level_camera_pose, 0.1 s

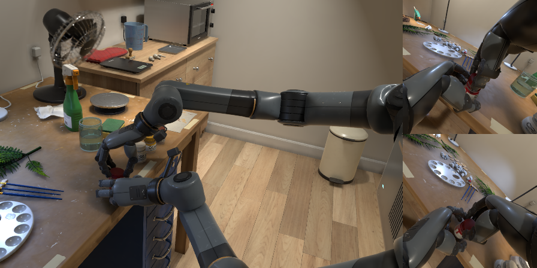R -170 505 764, -7 100 -2, -100 -7 -2, 28, tips 15 23 123, 25 66 124, 6 71 124, -14 63 121. L -170 547 767, -44 50 75, 88 6 47, 54, tips 17 -12 124, 27 -82 125, 6 -82 125, -13 -40 67. Camera 570, 4 44 90, 100 -9 0
R457626441493600498400493498028t500500500i500500500m500500500r500500500 L458637442456550575588506547054t500500500i500500500m500500500r500500500

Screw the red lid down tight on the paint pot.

R458625441486599495401486499013t505531489i499485495m500488496r500501500 L458637442456550575588506547055t500501500i500499500
